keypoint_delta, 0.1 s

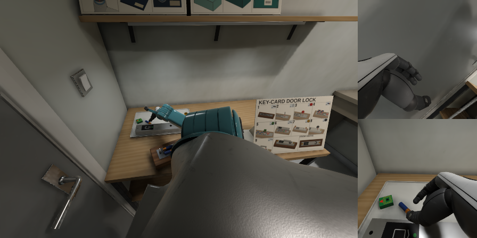R -179 498 590, -63 77 11, 18 1 98, 10, tips 15 29 124, 15 65 125, 6 44 74. L -121 605 -329, -10 18 98, 99 1 10, 38, tips 15 -20 124, 21 -74 125, 4 -74 125. Base. Head -76 40. Camera 1395, 0 65 76, 100 0 0

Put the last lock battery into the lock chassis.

R489516490497493543517493546t500500500i500499500m500500500 L500500500504500500496500499t500501500i500500500m500500500 B500500500
